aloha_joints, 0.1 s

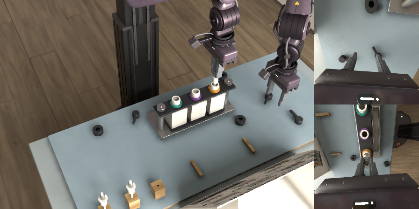R joints 115 4 -114 98 -65 22 93, 430 33 1047, 0 0 -100, -100 0 0, 12. L joints 100 37 -125 90 -60 8 -127, 515 223 925, 0 -1 -100, -100 0 0, 52. Torso joints 812. Base. Camera 1178 -545 1933, -60 30 -74, 45 89 -1
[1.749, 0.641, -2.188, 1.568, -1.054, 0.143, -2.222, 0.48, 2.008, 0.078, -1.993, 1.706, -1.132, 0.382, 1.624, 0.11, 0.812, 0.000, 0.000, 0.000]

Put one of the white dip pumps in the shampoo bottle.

[1.748, 0.640, -2.188, 1.567, -1.053, 0.144, -2.222, 0.48, 1.987, 0.072, -2.004, 1.701, -1.120, 0.360, 1.625, 0.00, 0.812, 0.000, 0.000, 0.000]
